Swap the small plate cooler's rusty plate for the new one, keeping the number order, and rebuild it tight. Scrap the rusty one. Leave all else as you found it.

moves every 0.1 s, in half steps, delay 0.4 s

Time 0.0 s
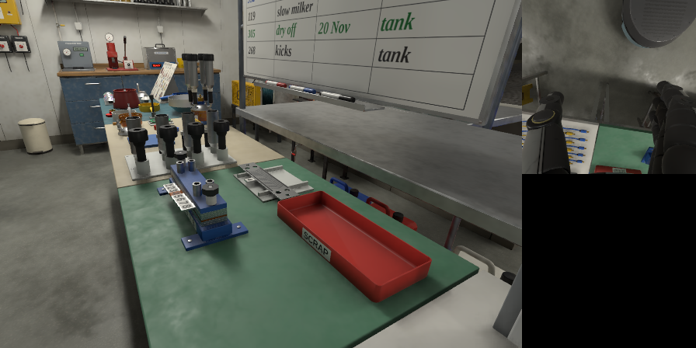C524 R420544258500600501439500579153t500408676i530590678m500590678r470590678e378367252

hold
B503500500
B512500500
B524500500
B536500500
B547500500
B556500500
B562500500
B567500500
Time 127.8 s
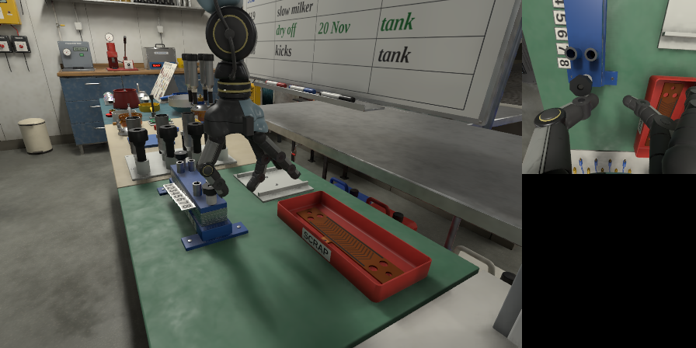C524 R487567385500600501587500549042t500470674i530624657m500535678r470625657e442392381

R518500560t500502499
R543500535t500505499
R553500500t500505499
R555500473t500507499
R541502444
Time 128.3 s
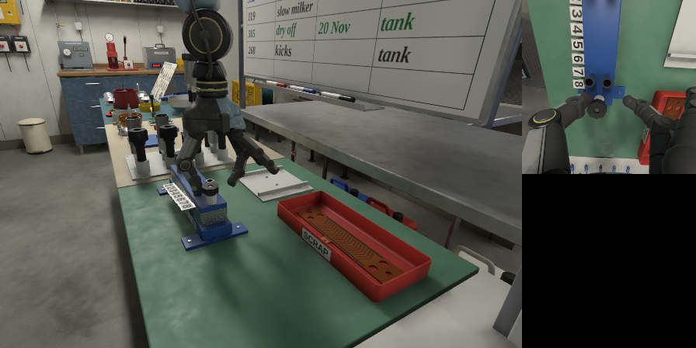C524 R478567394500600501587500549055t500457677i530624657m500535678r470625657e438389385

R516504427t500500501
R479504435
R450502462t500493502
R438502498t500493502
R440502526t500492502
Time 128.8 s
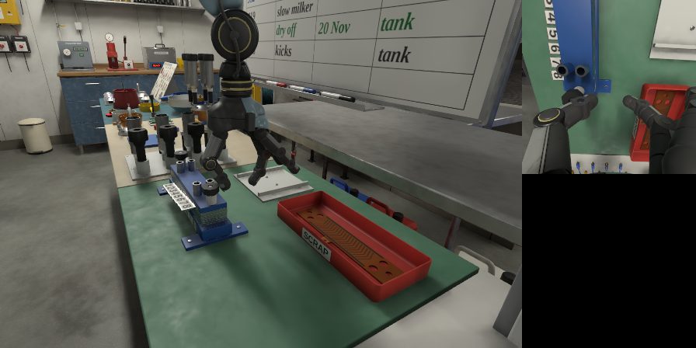C524 R489567394500600500588500548043t500469674i530624657m500535678r470625657e439393386

R457500557t500493501
R483500569
R517500558t500503499e476514548
R543500535t500505499
R556498502t500506499
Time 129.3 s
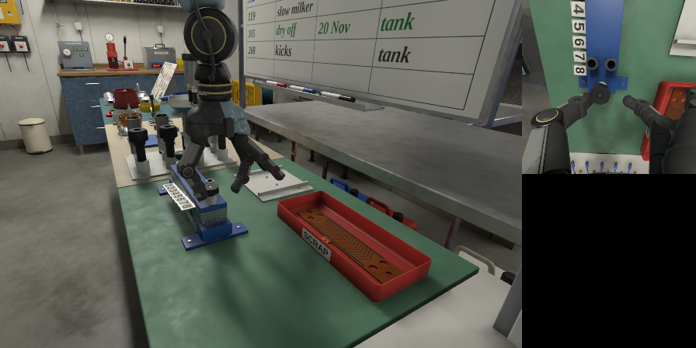C524 R479568387499600501587500549053t500459677i530624657m500535678r470625657e441389380

R555498473t500507499
R541500444t500507499
R514502425
R478504429t500496501
R450502450t500493501
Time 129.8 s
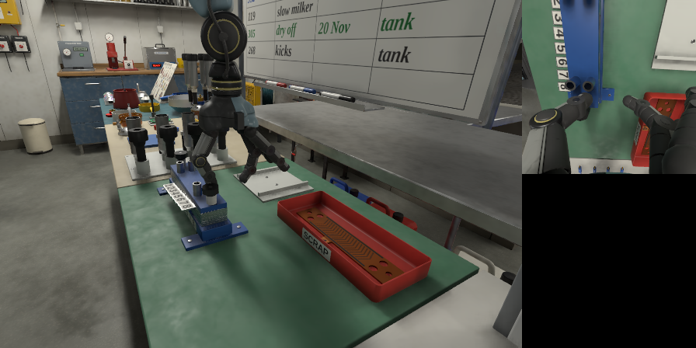C524 R485567398499600501588500548050t500462676i530624657m500535678r470625657e437393389

R429500487t500493501
R425496515t500494501
R448496522t500495501
Rt500499500
Rt500501500
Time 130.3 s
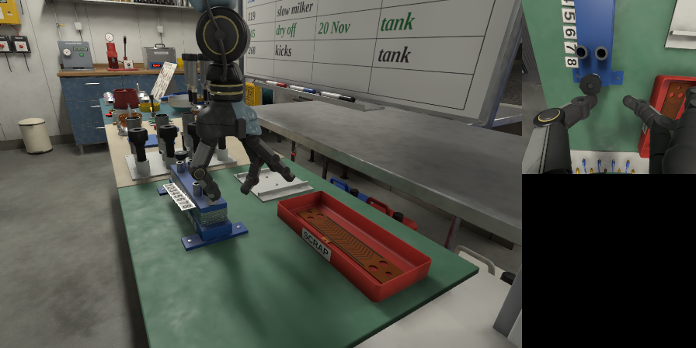C524 R484567383500600501587500549046t500466675i530624657m500535678r470625657e442391379

Rt500502500m500497500
Rt500505500m500494500
R498500500t500508500m500491500
Rt500510500m500490500
Rt500511500m500494500
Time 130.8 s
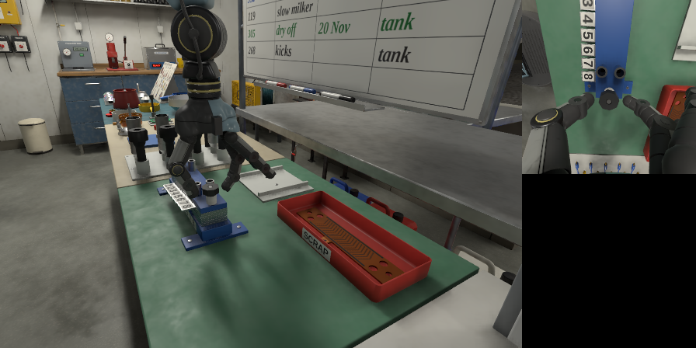C524 R475567386500600501587500549049t500462676i530624657m500535678r470625657e439387380

Rt500505500m500499499
Rt500505498m500489496r500499501
Rt500516494i500495504m500470488r500496504
Rt500527488i500493506m500455477r500493506
Rt500531485i500492506m500451473r500491507
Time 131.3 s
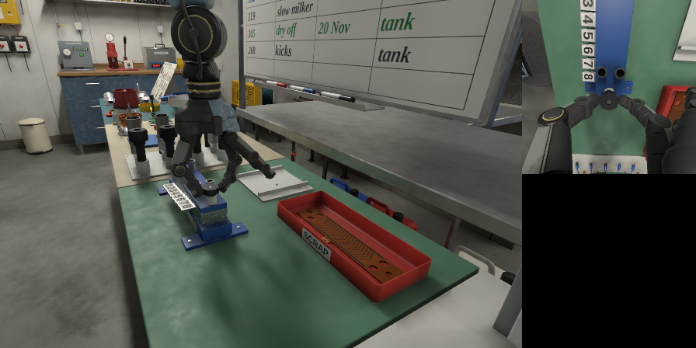C524 R475567386500600501587500549032t500471676i530624657m500527679r470625657e439387380

Rt500531485i500492506r500491507
Rt500531486i500492506r500494504
Rt500530486i500492505r500497502
Ri500492505
Ri500492505
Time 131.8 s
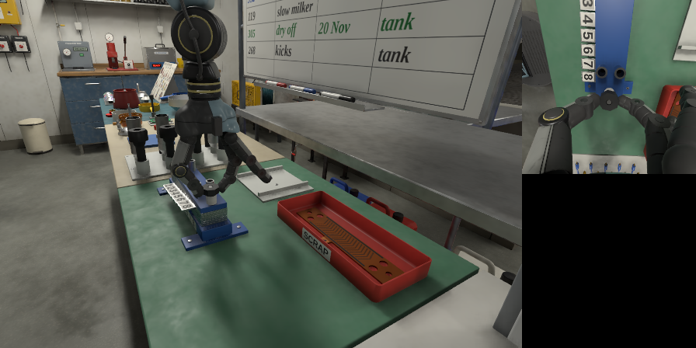C524 R475567386500600501587500549028t500474675i530617663m500524678r470613666e440388380

Ri500492505
Ri500492504
Ri500492504r500502498
R500496500
hold
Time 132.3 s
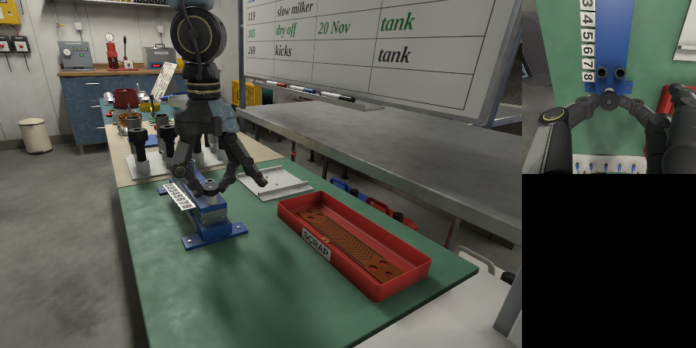C524 R475567386500600501587500549027t500474675i530606671m500524678r470605672e440387380

hold
R500496500500514500500
R500496500500532500500
R498496500500566500500
R498496500500594502500
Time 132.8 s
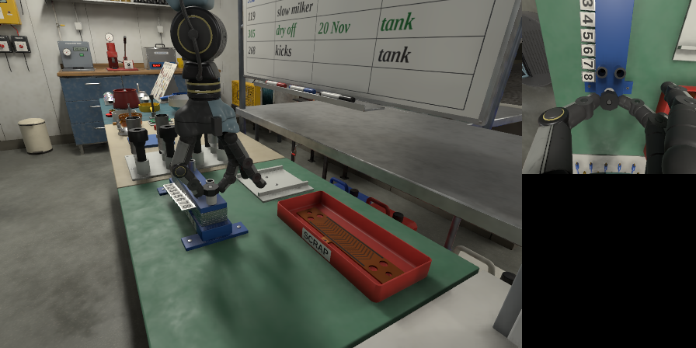C524 R475567386500600501587500549027t500474675i530596676m500524678r470602674e440387380

R498496500500608502500
R498496500500610502500t500529487i500499500m500453475e464512559
R498496500500612500500
R498496502498612500500
R498496502500608502500
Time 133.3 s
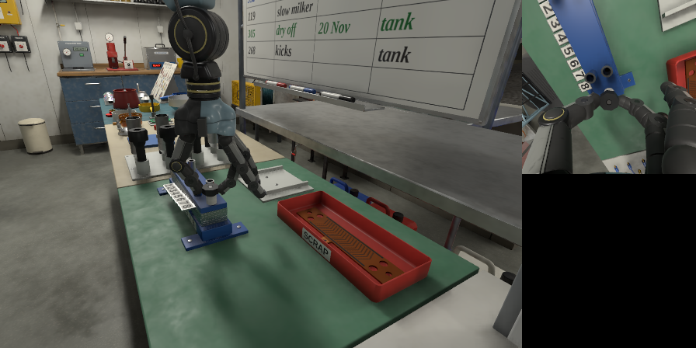C524 R475567386500600501600500498027t500474675i530595676m500524678r470602674e437388384

R498496502500604502500m500455476
R498496500500600500500
R498496500500598500500t500528488m500456477
R498496502500594500500
R498498502500588502500
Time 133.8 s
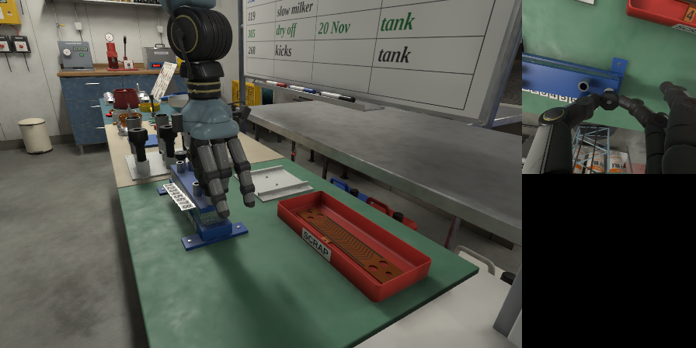C524 R475567386500600501554501416026t500474675i530594676m500524678r470602674e429392398

R498496502500576502500e478516530
R498496502500564500500
R498498502500546500500
R498498502502528500500
R498498502502516500500
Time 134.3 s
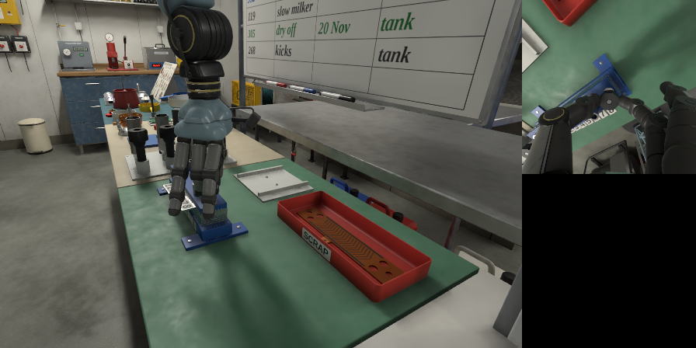C524 R475567386500600500476500403027t500474675i530594676m500524678r470602674e422397408

R500498502502512500500
R500500500500498500500
hold
hold
hold
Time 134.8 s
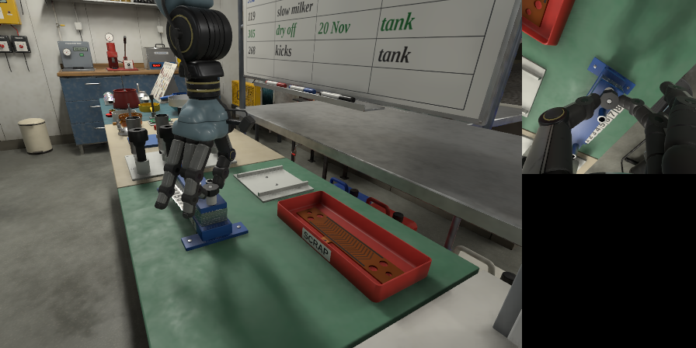C524 R475567386500600500449500414027t500474675i530594676m500525678r470602674e420399412

hold
Rt500518493m500469487r500504498
Rt500504499m500492498r500501499
Rt500499500m500500501r500499500
Rm500499500r500499501
Rt500499500m500500499
hold
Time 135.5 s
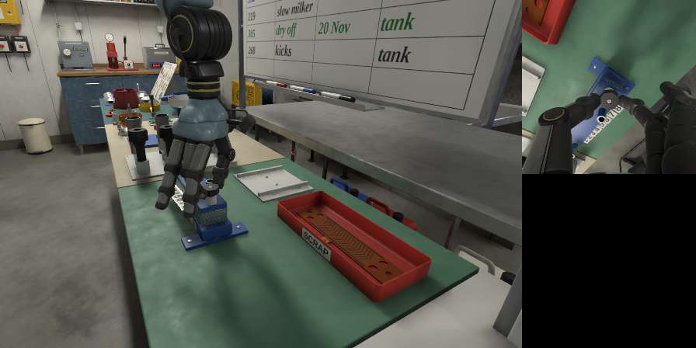C524 R475567386500600500451500413028t500474675i530594676m500525678r470602674e420399412

Rt500496500i500506498m500503499r500503498
Rt500494500i500514493m500505499r500512492
Rt500494500i500517491r500516489
Rt500497500i500516490m500502500r500515489
R500496500t500497500i500515489m500502500r500511491
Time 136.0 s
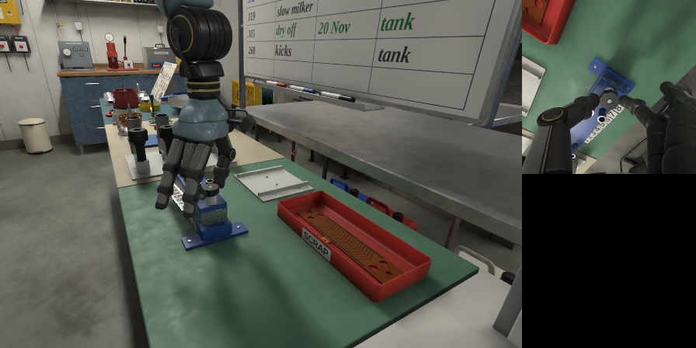C524 R475567386500600500450500413033t500472675i530594676m500528679r470602674e420399412

R500484500t500495500i500512491m500505500
R498466498t500492500i500508493m500508500r500504496
R493442497t500493500r500504496
R485424497i500502498r500504496e459442499
R462420496e447432500
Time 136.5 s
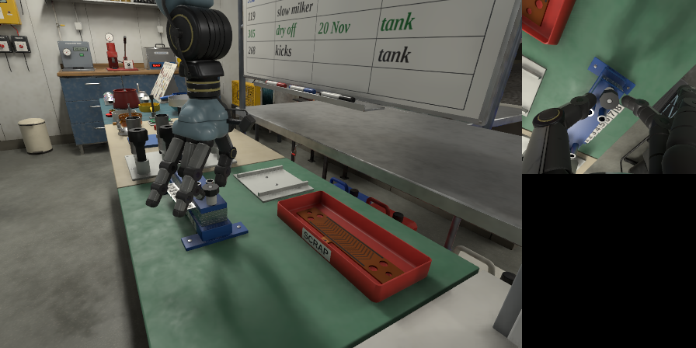C524 R475567386500600500450500413043t500466676i530616664m500532678r470620661e420399411

R439426495
R414432493
R405436489
R408442490
R421452493
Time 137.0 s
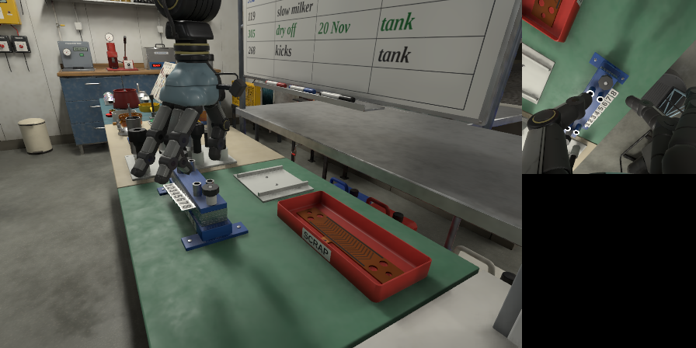C524 R471552385500600500450500413058t500458675i530624657m500540678r470621661e412386411

R443468494
R468482495
R487492499e485496505
hold
hold
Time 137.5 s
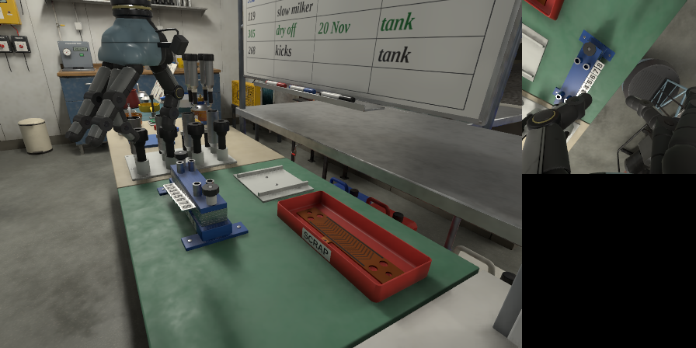C524 R448535383501600500450501413059t500458675i530624657m500540678r470621661e396366406

hold
hold
hold
R500502500
hold
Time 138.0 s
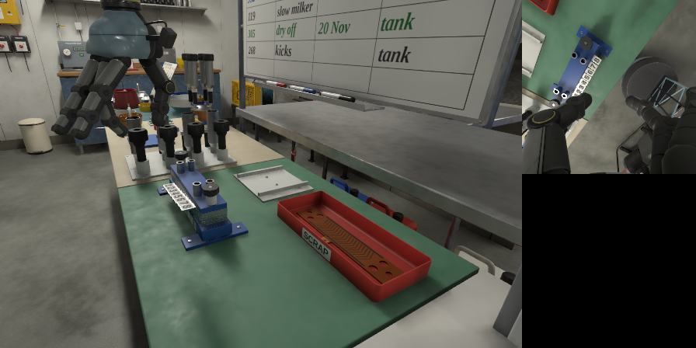C524 R445533383500600500450500413059t500458675i530624657m500540678r470621661e392363405

hold
hold
hold
hold
hold
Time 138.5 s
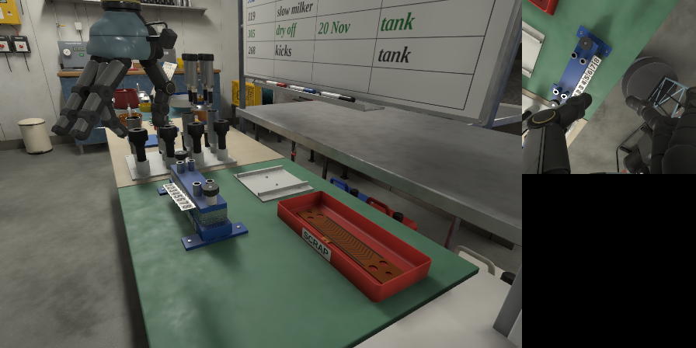C524 R445534383500600500450500413059t500458675i530624657m500540678r470621661e392364406

hold
hold
hold
hold
hold
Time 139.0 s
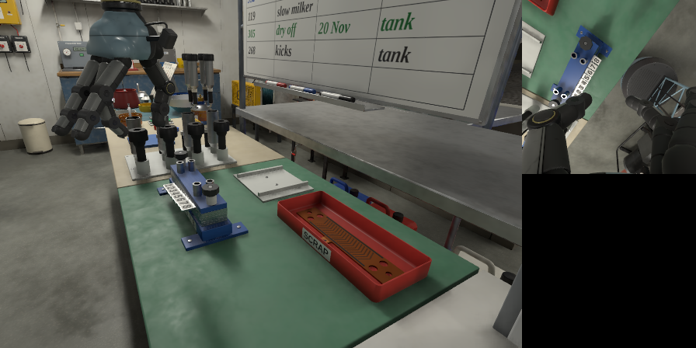C524 R445534383500600500450500413059t500458675i530624657m500540678r470621661e392364406

hold
hold
hold
hold
hold
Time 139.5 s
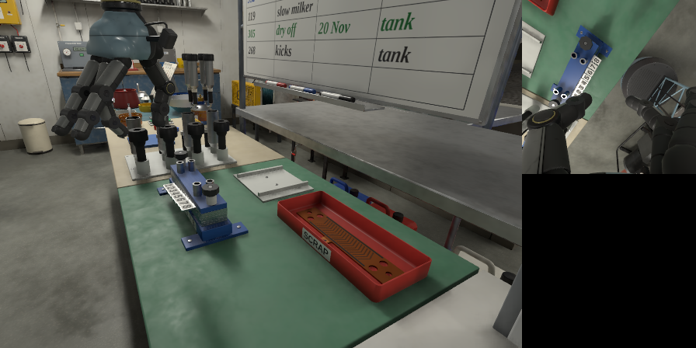C524 R445534383500600500450500413059t500458675i530624657m500540678r470621661e392364406

done
